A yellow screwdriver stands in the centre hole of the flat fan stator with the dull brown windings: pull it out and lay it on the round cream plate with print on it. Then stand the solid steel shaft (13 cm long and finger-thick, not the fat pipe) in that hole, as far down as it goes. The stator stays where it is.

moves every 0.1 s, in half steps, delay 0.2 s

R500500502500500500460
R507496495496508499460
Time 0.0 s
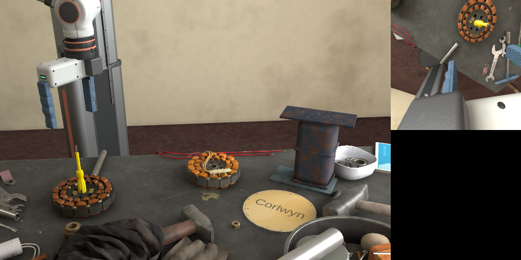C523 R440581468500600500446500416096e386497497

R520492485489518494460
R527492478487524492469
R526494474484528490500
R527496476482530491500
R523498478482528491500
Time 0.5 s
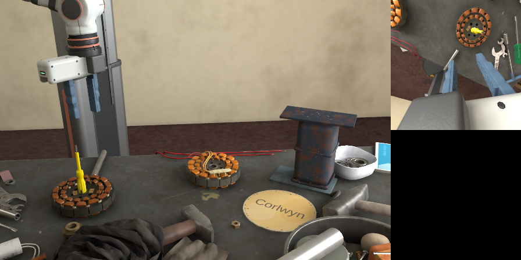C523 R445580463505599490432496427042e385507501

R519502479484528490500
R515506481484528490500
R512510484482528489500
R506514487482530489500
R499520492482530491500
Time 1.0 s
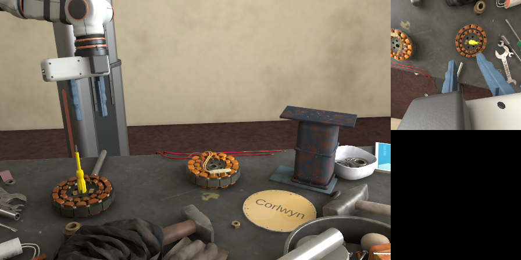C523 R449581457509596473414493449042e387522509

R493526495482528491500
R484534500482528491500
R476542504482528491500
R476548502484528490500
R475552498484526490500
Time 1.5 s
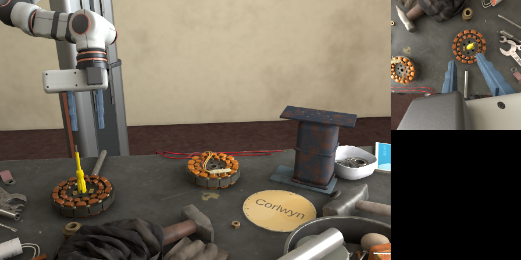C523 R446589456507589455403496476042e388533521

R481548497487520494500
R491540493491514497500
R497530490496508499500
R500520490
R501510494
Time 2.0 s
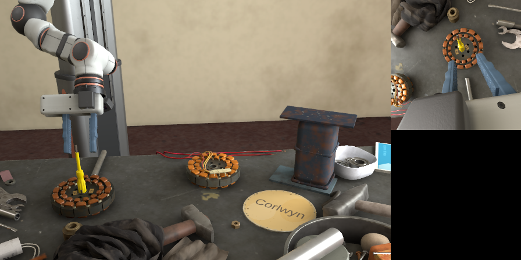C523 R442601454503584446400500493042e393540530

hold
hold
hold
R500500500
hold
hold
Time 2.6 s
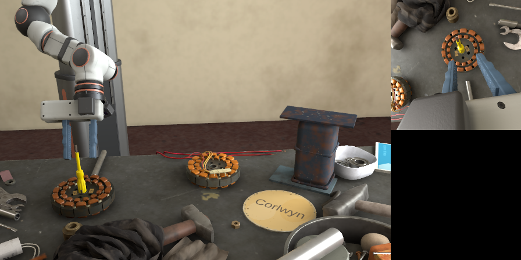C523 R441603453503584446400500493042e394541530

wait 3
R503498504
hold
hold
R502504500
R500522486500500498500
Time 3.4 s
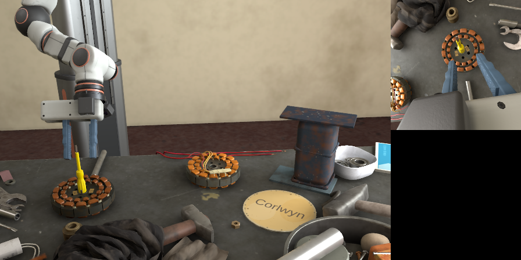C523 R442602453503584446400500493042e394541530

R498540472
R496542472
R495534479
R496522484
R495514491
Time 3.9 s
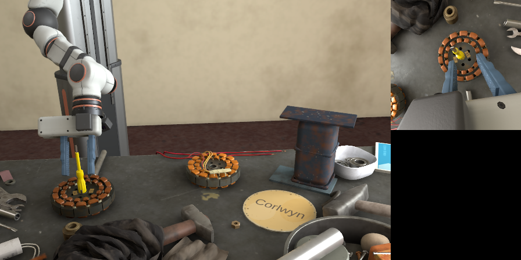C523 R441611447504584446400501493042e401543528

hold
hold
R500500502
hold
R500498502500500500460
R500498502500500500460
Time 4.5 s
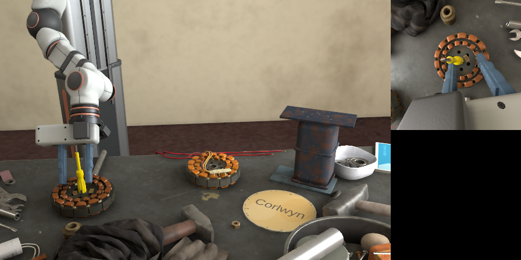C523 R440614445504584446400501493042e403543528

R500500500500500500460
R502500500500500500464
hold
hold
R500496502
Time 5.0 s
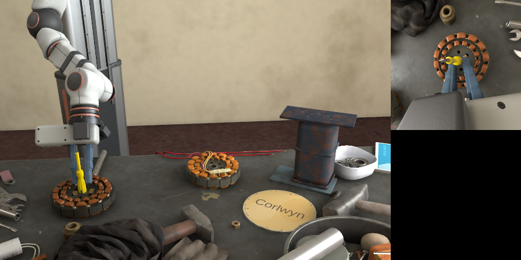C523 R440614445504584446400500493015e403543527

hold
hold
hold
hold
hold
hold
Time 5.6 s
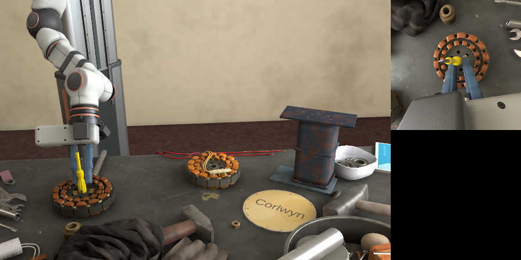C523 R440614445504584446400501493015e403543527

hold
hold
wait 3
R502494502
R502490500
R502488500
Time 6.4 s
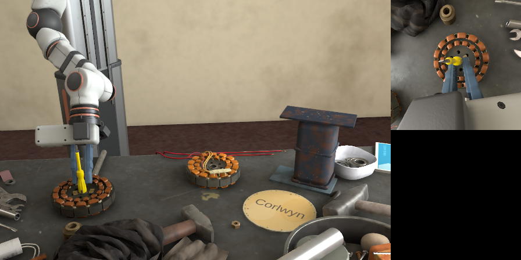C523 R440614446504584446400500493015e402543527

R502486502
R501486504
hold
hold
hold
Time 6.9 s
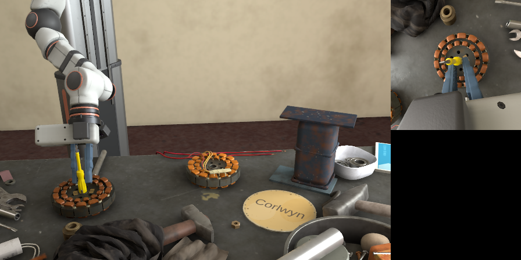C523 R440613445504585447400501493015e402543527

R500488502
hold
R501490504
hold
hold
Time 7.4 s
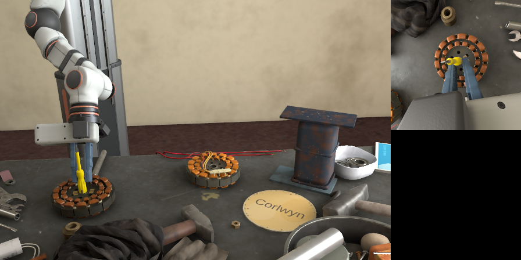C523 R440613445504584447400500493014e402542527

hold
R501492504
hold
hold
hold
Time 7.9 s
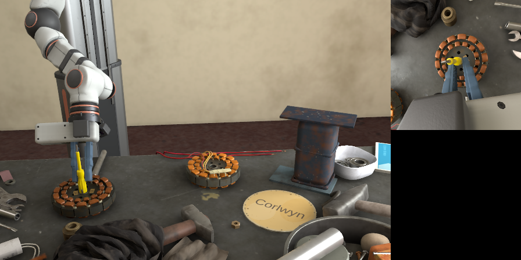C523 R440612445504584446400501493014e402542527

hold
R499492504
hold
hold
hold
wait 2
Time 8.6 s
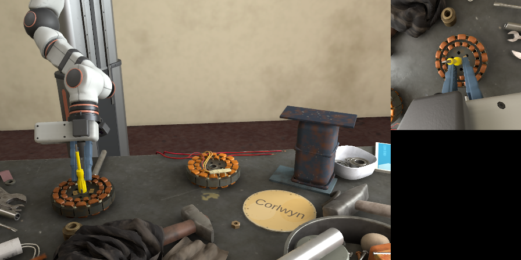C523 R440612445504584446400500493014e401542527

hold
hold
R500494502
hold
R501494504
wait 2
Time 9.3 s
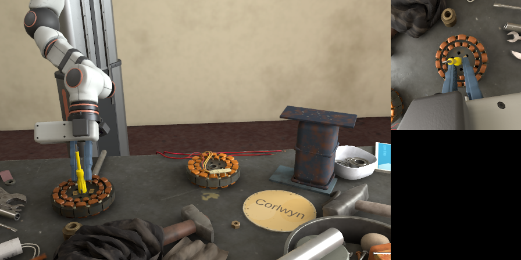C523 R440612445504584446400500493014e401542527

hold
R501492504
hold
hold
hold
hold
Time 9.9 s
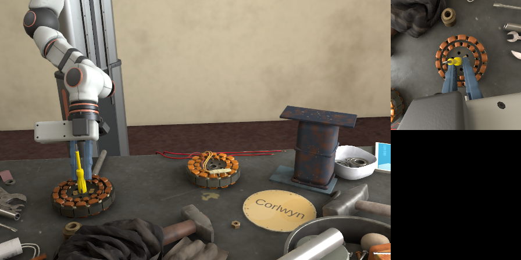C523 R440611445504584446400500493014e401542527

hold
hold
hold
R500492502
hold
hold
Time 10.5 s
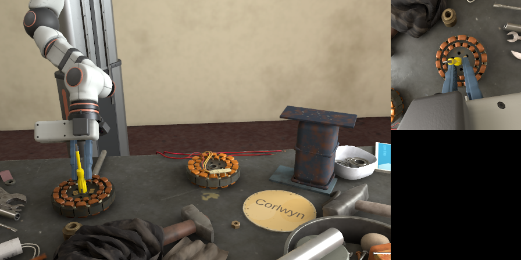C523 R440611445504584446400500493014e401542527

hold
hold
R501494504
hold
hold
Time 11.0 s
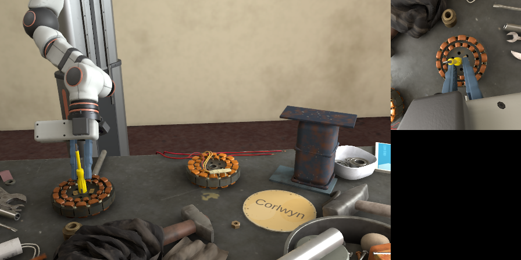C523 R440611445504584446400500493014e401542527

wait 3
R501494504
R501492504
R500490502
R500488502
hold
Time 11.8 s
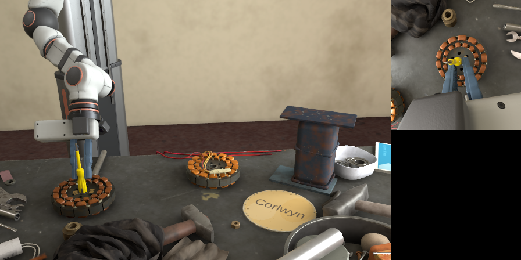C523 R440611445504584447400500493014e400542527

R501488504
hold
hold
R500490502
hold
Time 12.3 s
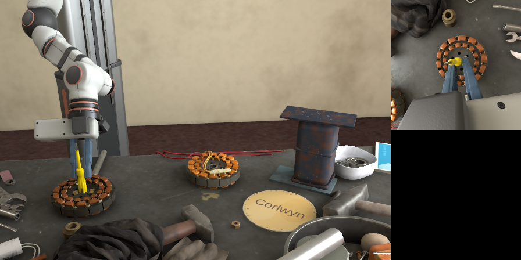C523 R440610445504584446400501493014e400542527

R501490504
R501490504
R501490504
R501490504
hold
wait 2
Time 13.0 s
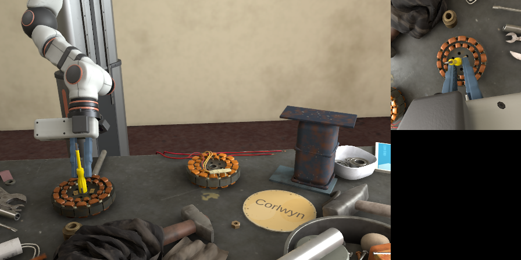C523 R440610445504584447400500493014e400542527

R501490504
hold
hold
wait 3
R499492504
R499492504
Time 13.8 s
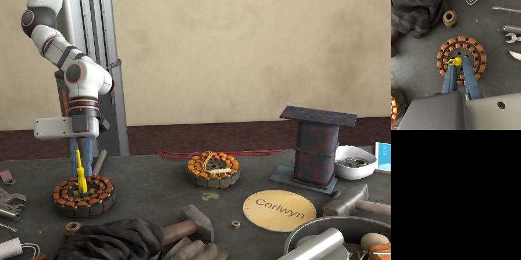C523 R440609445504584446400501493014e400542527

hold
R501492504
R501492504
hold
R501492504
hold
R500492502
hold
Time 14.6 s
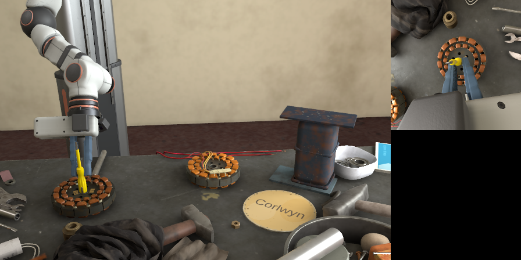C523 R440609445504584446400501493014e399541527

R501492504
hold
hold
hold
hold
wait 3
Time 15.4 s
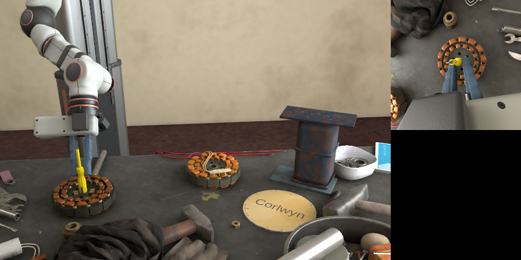C523 R440608445504584446400500493014e399541527

hold
hold
hold
R501492504
R500490502
R500486502
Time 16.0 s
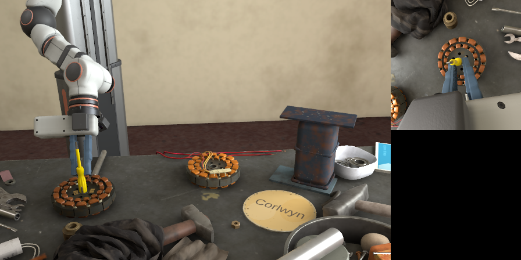C523 R440608445504584446400500493014e399541527

R500484502
hold
R503486504
R503486504
hold
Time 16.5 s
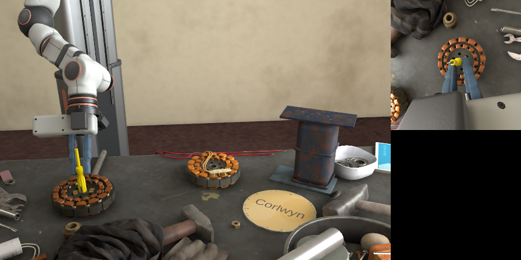C523 R440608445504585447400501493014e398541526

R501486504
hold
hold
R501488504
hold
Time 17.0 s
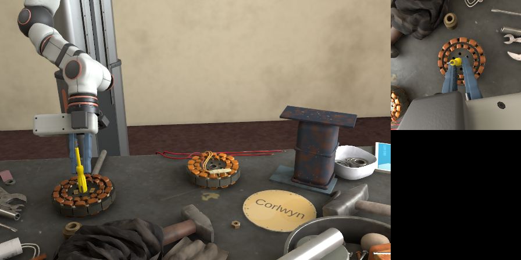C523 R440607445504585447400501493014e398541526

R501486504
hold
hold
R499488506
hold
hold
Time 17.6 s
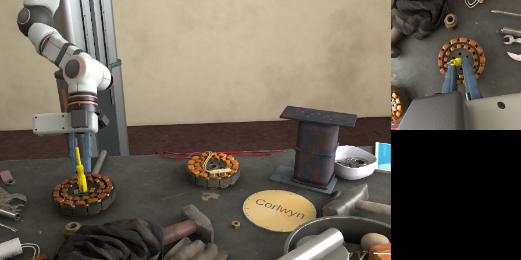C523 R440607445504584447400501493014e398540526

R499488504
hold
hold
R501482506
R501482508496500501500
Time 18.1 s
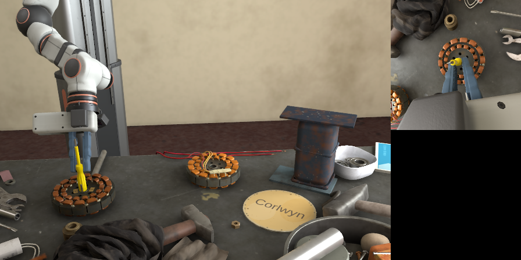C523 R440606445504584447400501493014e397540526

hold
R499492506
hold
hold
hold
hold
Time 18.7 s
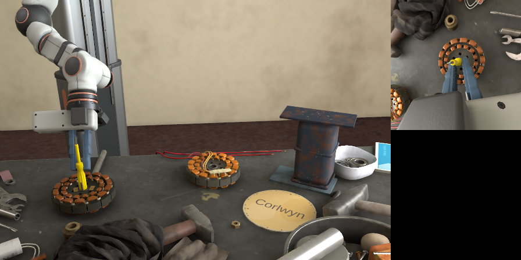C523 R440605445504584446400501493014e397540526

hold
hold
R501490504496500501500
hold
hold
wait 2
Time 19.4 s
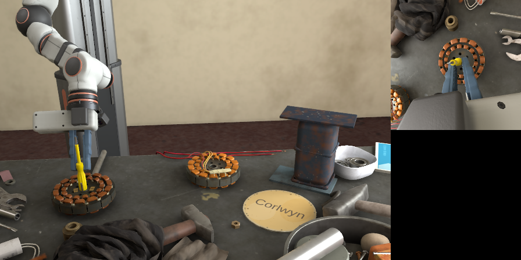C523 R440605445504584446400501493014e397540526

hold
hold
hold
R501490504
hold
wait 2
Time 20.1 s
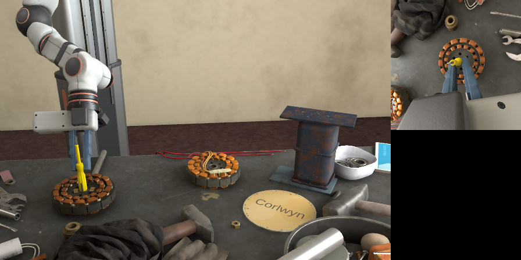C523 R440606445504584446400501493014e397540526

hold
R499490506
hold
hold
R501490504
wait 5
R499490504
hold
hold
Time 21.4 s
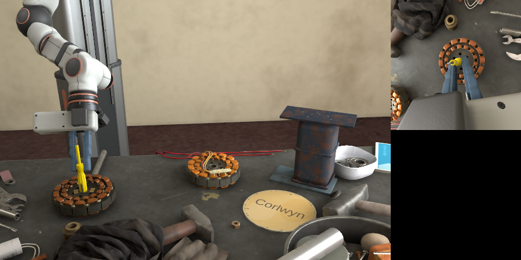C523 R440606445504584446400501493014e397540526

hold
R501490506
hold
hold
hold
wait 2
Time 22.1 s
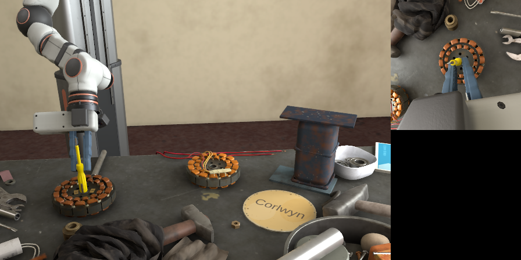C523 R440606445504584446400500493014e397540526

R499492504
hold
hold
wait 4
R501492504
hold
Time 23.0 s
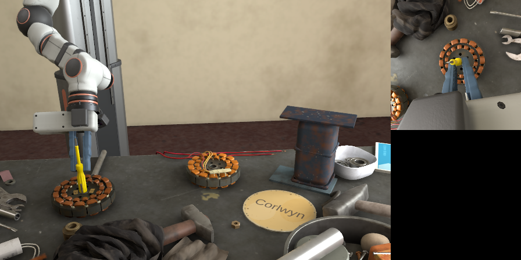C523 R440606445504584445400500493014e397540526

hold
hold
hold
R501494504
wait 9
R501494504
R501492504
hold
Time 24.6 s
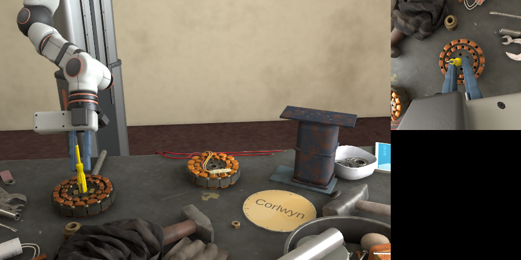C523 R440606445504583445400500493014e397541526

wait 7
R501492504
hold
hold
hold
hold
hold
R500492502
hold
R501492504
hold
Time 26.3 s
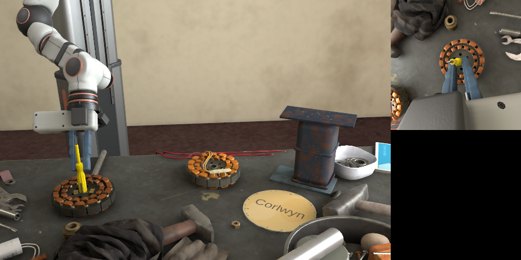C523 R440606445504584445400500493014e397540526

hold
hold
hold
hold
hold
R501492504
hold
hold
hold
hold
hold
hold
hold
hold
R501492504
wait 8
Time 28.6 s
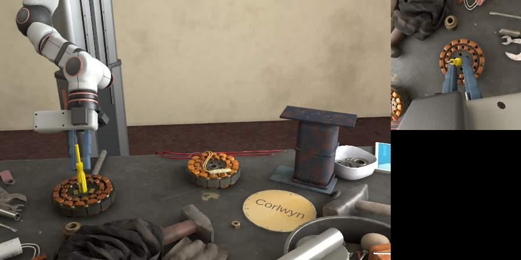C523 R440605445504584445400500493014e397540526

hold
hold
R501492504
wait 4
R501492504
R501490504
hold
hold
R501490504
hold
hold
R501490504
hold
hold
hold
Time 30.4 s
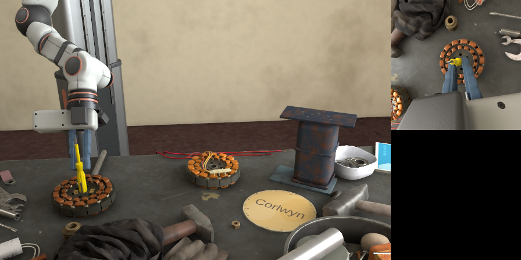C523 R440605445504584445400500493014e397540526

hold
hold
hold
hold
hold
R501490504
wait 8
R501490506500500500500
hold
hold
hold
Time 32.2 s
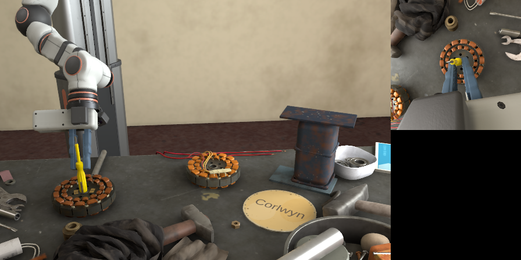C523 R440605445504584446400500493014e396540526

hold
R501490504
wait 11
R499490504
hold
hold
hold
hold
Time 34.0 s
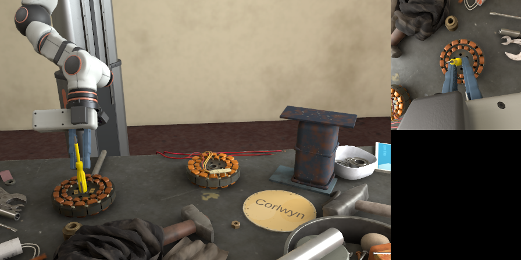C523 R440605445504584446400501493014e396540526

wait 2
R501488506
hold
R501488504
hold
R501486504
R501488504496500501500
hold
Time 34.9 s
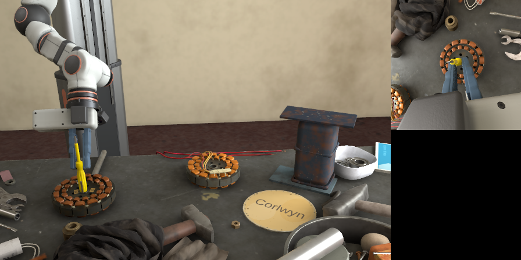C523 R440604445504584446400501493014e396540526

R499490506
hold
hold
hold
hold
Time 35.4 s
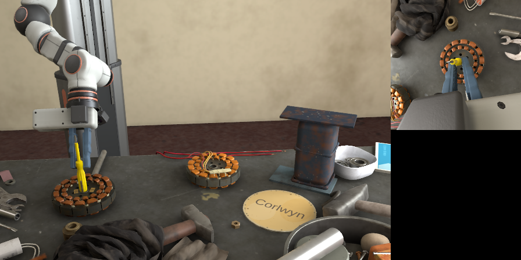C523 R440604445504584446400501493014e396540526

hold
R501488504
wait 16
R499488504
hold
hold
hold
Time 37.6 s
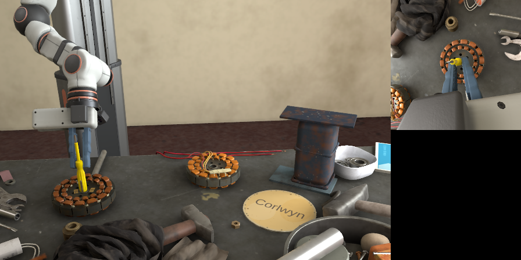C523 R440604445504584446400501493014e396539526

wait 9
R501488506
hold
hold
hold
hold
hold
hold
hold
R499488506
R499486506
hold
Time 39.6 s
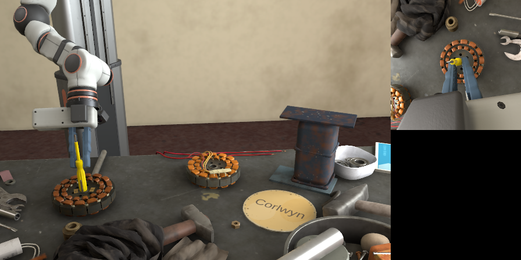C523 R440604445504584446400501493014e395539526

hold
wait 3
R501490504
hold
hold
hold
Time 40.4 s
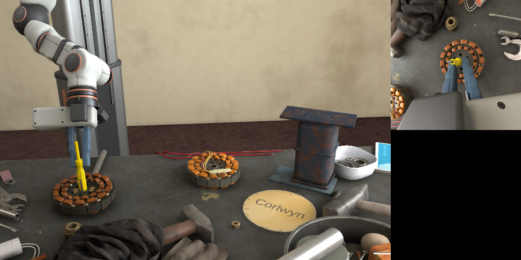C523 R440603445504584446400501493014e395539526

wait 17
R499492506
hold
hold
R501488504
hold
hold
hold
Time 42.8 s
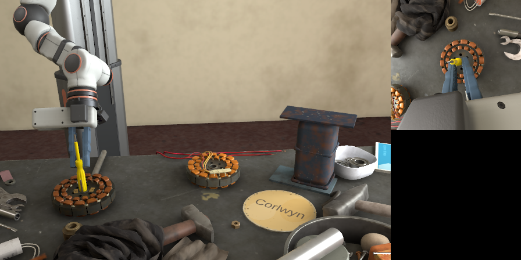C523 R440604445504584446400501493014e395539526

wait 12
R499492504
hold
R501490506
hold
hold
hold
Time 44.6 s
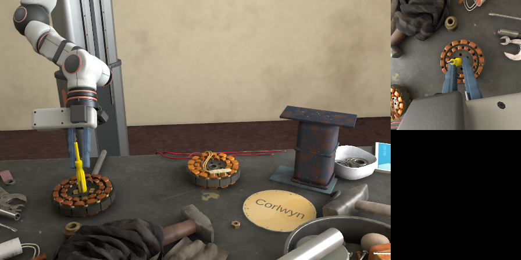C523 R440604446504584446400500493014e396540526

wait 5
R501488504
hold
hold
hold
hold
R499488506
hold
hold
hold
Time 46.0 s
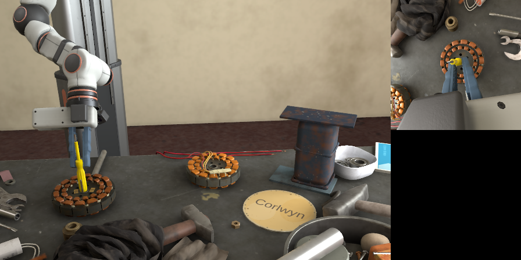C523 R440604446504584446400501493014e395539526

hold
hold
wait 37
R501488504
hold
hold
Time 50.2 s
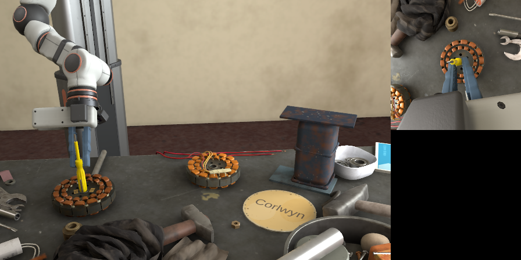C523 R440603445504584446400501493014e395539526

hold
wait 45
R499488506
hold
R501488504
R501488504
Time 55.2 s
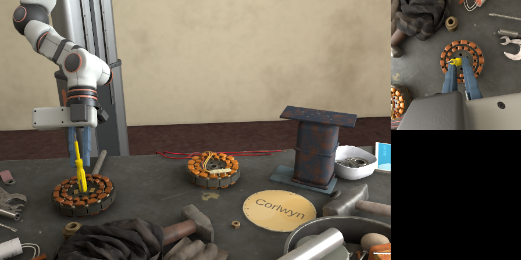C523 R440603446504584446400501493014e395539526

hold
hold
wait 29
R499488506
hold
R501488504
